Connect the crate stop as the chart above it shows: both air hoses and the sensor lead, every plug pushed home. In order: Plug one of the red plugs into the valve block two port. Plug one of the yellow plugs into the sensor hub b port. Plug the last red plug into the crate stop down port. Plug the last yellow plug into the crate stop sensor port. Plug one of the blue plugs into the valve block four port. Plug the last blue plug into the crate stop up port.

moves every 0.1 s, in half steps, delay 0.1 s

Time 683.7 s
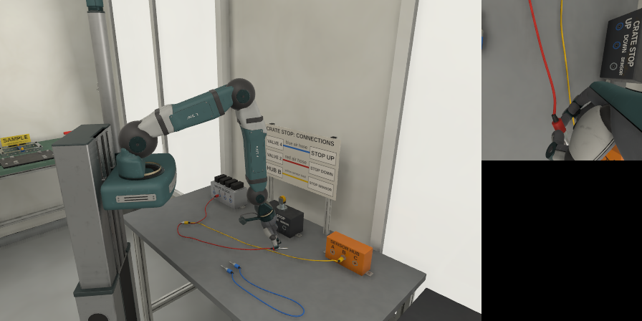C519 R538679523541576449504554584003t518533607i519556608m506545563e501536521

R476492606483440511500
R456498608487442509500
R448512606488444507500
R445524604488446507500
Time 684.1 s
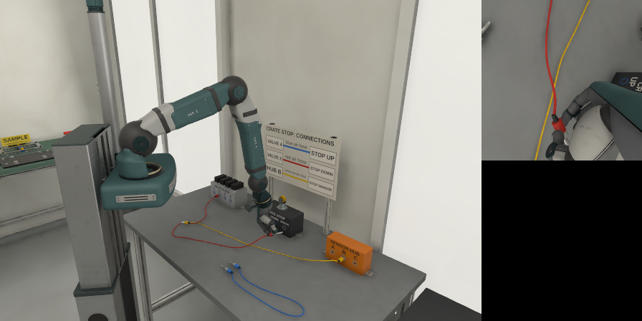C519 R532679546555574463464562570003t518533607i519556608m506545563e495536536

R449534602488450507500
R459542599490452507500
R483542592492462505500
R506536582494474502500
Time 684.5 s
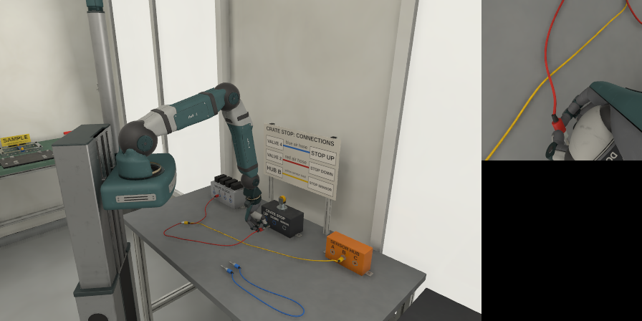C519 R525687567562575477441564549003t518533607i519556608m506545563e489545550

R521526563498486502500
R527516544
R518506525
Rt500505496i502491495m500501499
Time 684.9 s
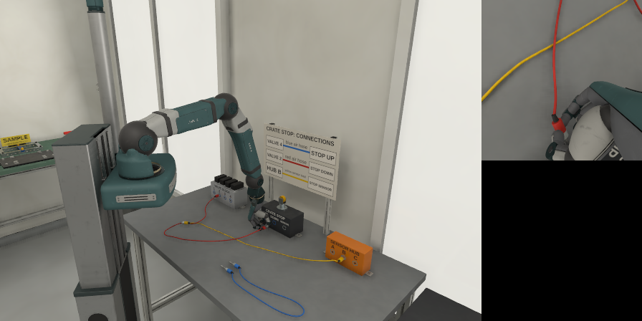C519 R530691577563575480437564544003t518533607i519556608m506545563e488553553

R500500500t499504497i501492496
Rt499500498i501495497
hold
Ri501494497
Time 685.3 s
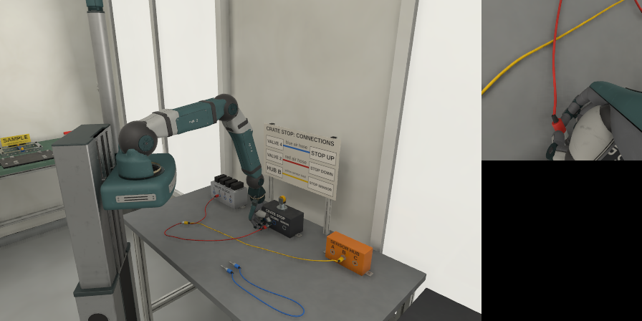C519 R530691577563575480437564544005t517531607i519556608m506546562e488553553

Rt500502498
hold
hold
R502500502502500498500
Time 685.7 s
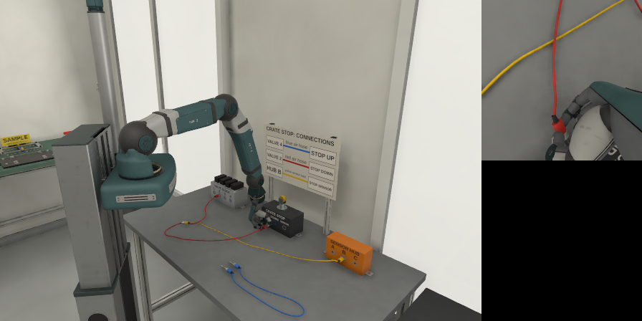C519 R530691577563575480437564544005t517531606i519556608m506546562e488553553

R506500506504504496500
R509500509504504498500
R511500511504502498500
R513500511
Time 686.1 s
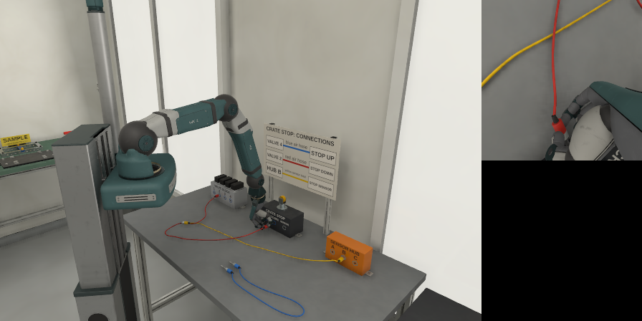C519 R532691579564574481440564547005t517531606i519556608m506546562e488554554

R513498511
hold
hold
R500500500
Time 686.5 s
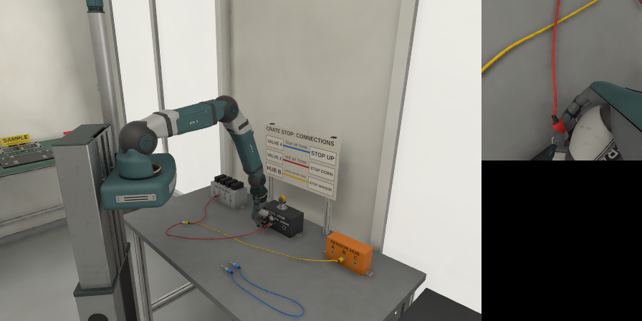C519 R533691581565574481440564547005t517531606i519556608m506546562e488554554

hold
hold
hold
hold
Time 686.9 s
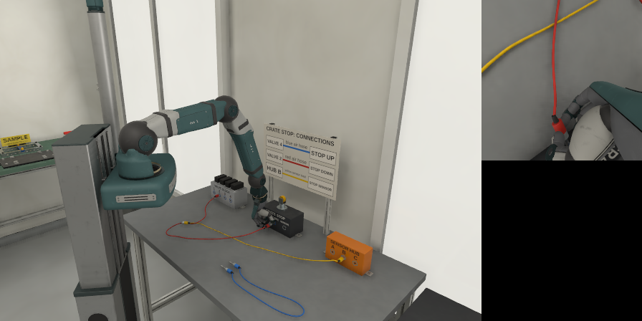C519 R533691581565574481440564547005t517531606i519556608m506546562e489554554

R502500502502502500500t500503498i501494497m500499501
Rt501506497i502492496
R502500502t501507496i502491495
R502500502
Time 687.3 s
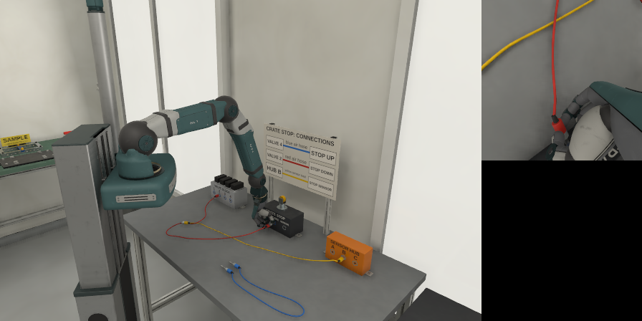C519 R534691581565574481441564548003t518532607i520556608m506545563e489555554

R502500504
R504500506
R506500506
R509500507
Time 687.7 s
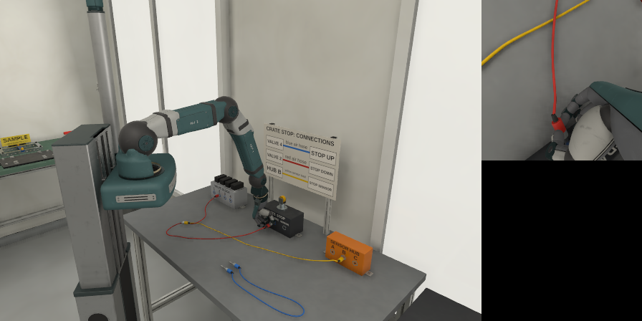C519 R534691582565574481441564548003t519533607i520556608m506545563e489555554

R511498509t499507495i501488493
R513498511t499509494i502487492
R511500507t499511494i501485491
Rt499513492i500484489
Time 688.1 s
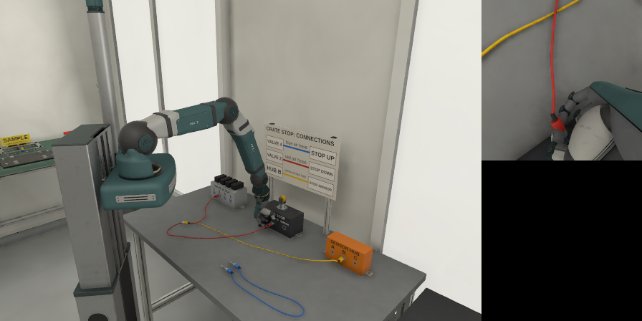C519 R536691583564574481440564548002t519533606i519556608m506545563e489556554

R502500502t500514491i503482488
R500500500t500515491
Rm500501499
Rt500514492i503483489
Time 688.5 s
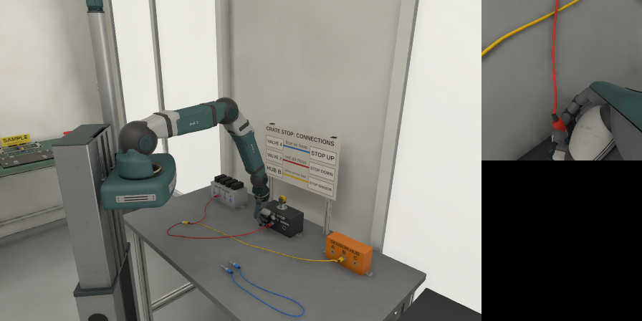C519 R536691583565574481441564548003t518533607i519556608m506545562e489556554

Rt500514491i503482488
Rt501515490
R500500500500500500500t500512493i502486491
Rt500504498i501495497
R498500498t500499500i500501500
R496500496t500496500i499503500
R494500494t500495500i499504500
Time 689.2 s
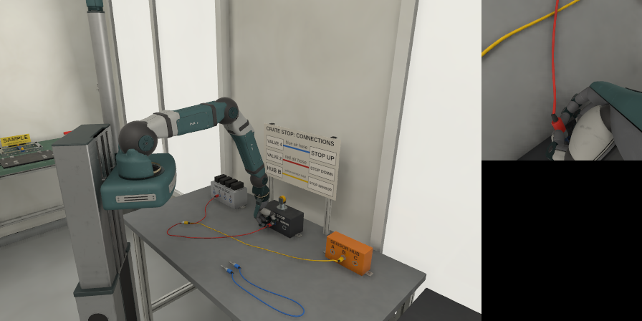C519 R536691583565574481441564548005t518532607i519558608m506546562e489556554

R485500483
R478498474t500499500i500504500m500499502
R484498479t499502500i499503500m500498506
Rm500498507
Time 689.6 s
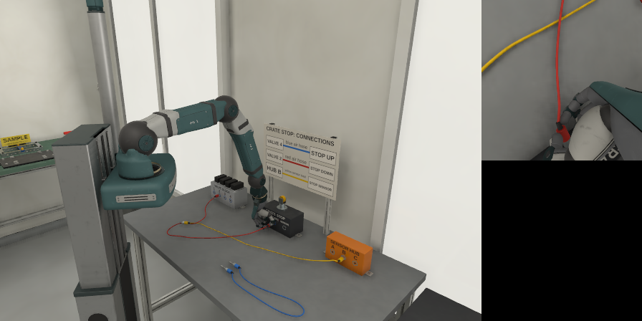C519 R532691579565574481441564548010t518528607i519562608m506545563e489553553

Rm500499507
Rm500500506
hold
Rt500505499i500495499m500500503
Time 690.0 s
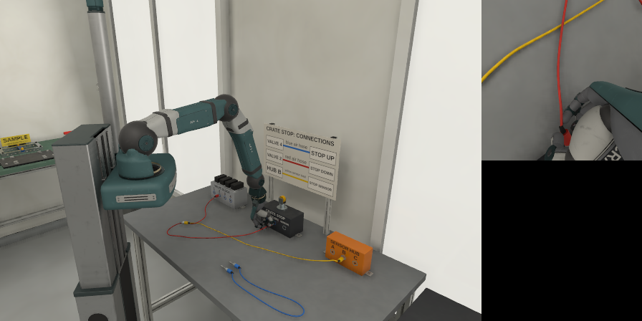C519 R532691579565574481441564548008t517530607i518564608m506543572e489553553

hold
Ri501495500
Rt500502500i500495500
Ri500495500
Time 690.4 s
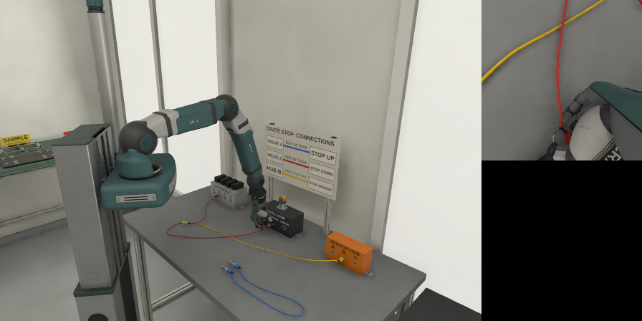C519 R532691579565574481441564548001t517535606i518559609m506543574e489553553

Rt500501500i501494499
Rt500498500i500498499
Rt501506496i502492495m500501499
Rt502514493i503485491m500500497
Rt503518490i504482488
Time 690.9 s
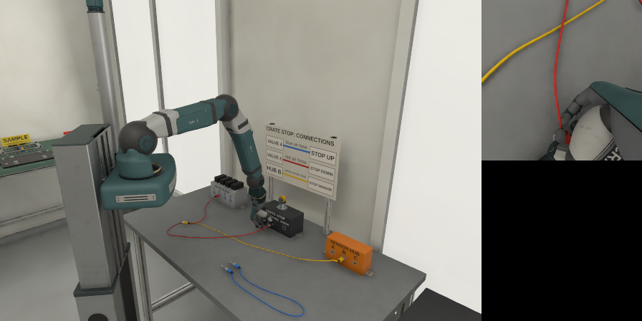C519 R532691579565574481441564548000t517536605i519555607m506544573e489553553

Rm500500497
R507498508t503516490i503485490m500500497
R515496515m500500497
R521496518t502516491m500500497
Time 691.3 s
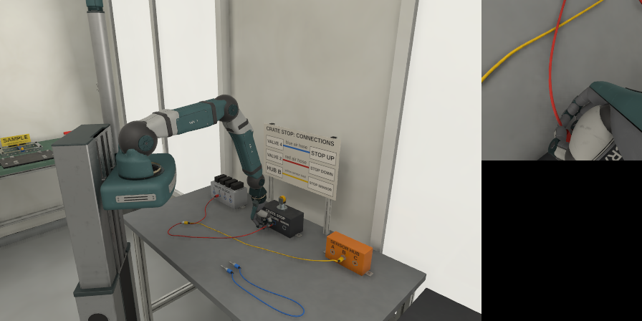C519 R532691579564574481440564548000t519538604i519553606m506543569e489554553

R526496524m500500497
R530494528m500500497
R528494526i503484490m500500497
R521494518
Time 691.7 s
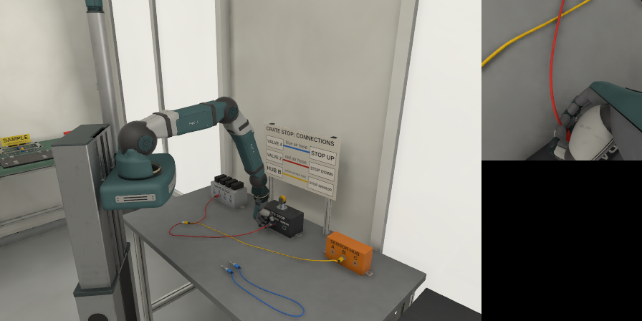C519 R535691581564574480440564548000t519539604i519554606m506543565e489556554

R519494517
R511496509m500501498
R502498502
R502498502
